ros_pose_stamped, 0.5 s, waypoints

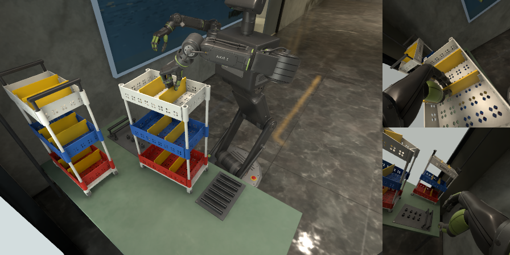R 275 -481 528, 35 10 -93, 93 9 36, 36, tips 15 21 124, 24 72 125, 7 72 125, -10 40 66, -22 39 60. L 492 52 570, -1 -4 -100, -42 91 -3, 5, tips 14 -37 125, 23 -57 126, 6 -57 125, -10 -44 56, -22 -42 50. Base. Camera 876 738 1002, -43 -63 -64, -81 58 -2
right_pose: {position: {x: 0.2749, y: -0.4807, z: 0.5282}, orientation: {x: 0.657, y: 0.731, z: 0.156, w: 0.096}}
right_gripper: {position: 0.0360}
right_thumb: {thumb_x: 0.0149, thumb_y: 0.0212, thumb_z: 0.1242}
right_index: {index_x: 0.0238, index_y: 0.0723, index_z: 0.1250}
right_middle: {middle_x: 0.0066, middle_y: 0.0721, middle_z: 0.1255}
right_ring: {ring_x: -0.0098, ring_y: 0.0399, ring_z: 0.0661}
right_little: {little_x: -0.0215, little_y: 0.0393, little_z: 0.0596}
left_pose: {position: {x: 0.4924, y: 0.0520, z: 0.5695}, orientation: {x: 0.215, y: -0.977, z: 0.016, w: 0.009}}
left_gripper: {position: 0.0052}
left_thumb: {thumb_x: 0.0141, thumb_y: -0.0368, thumb_z: 0.1247}
left_index: {index_x: 0.0232, index_y: -0.0565, index_z: 0.1260}
left_middle: {middle_x: 0.0057, middle_y: -0.0575, middle_z: 0.1251}
left_ring: {ring_x: -0.0097, ring_y: -0.0435, ring_z: 0.0555}
left_little: {little_x: -0.0221, little_y: -0.0419, little_z: 0.0504}
base: {forward: 0.0000, left: 0.0000, turn_left: 0.000}

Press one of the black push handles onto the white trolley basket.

right_pose: {position: {x: 0.2718, y: -0.5235, z: 0.4418}, orientation: {x: 0.822, y: 0.550, z: 0.129, w: 0.079}}
right_gripper: {position: 0.0362}
right_thumb: {thumb_x: 0.0150, thumb_y: 0.0209, thumb_z: 0.1242}
right_index: {index_x: 0.0238, index_y: 0.0725, index_z: 0.1250}
right_middle: {middle_x: 0.0068, middle_y: 0.0720, middle_z: 0.1254}
right_ring: {ring_x: -0.0098, ring_y: 0.0398, ring_z: 0.0661}
right_little: {little_x: -0.0217, little_y: 0.0395, little_z: 0.0590}
left_pose: {position: {x: 0.4848, y: 0.0741, z: 0.6150}, orientation: {x: 0.215, y: -0.976, z: 0.016, w: 0.010}}
left_gripper: {position: 0.0160}
left_thumb: {thumb_x: 0.0152, thumb_y: -0.0315, thumb_z: 0.1242}
left_index: {index_x: 0.0234, index_y: -0.0636, index_z: 0.1252}
left_middle: {middle_x: 0.0057, middle_y: -0.0628, middle_z: 0.1251}
left_ring: {ring_x: -0.0096, ring_y: -0.0407, ring_z: 0.0652}
left_little: {little_x: -0.0210, little_y: -0.0388, little_z: 0.0578}
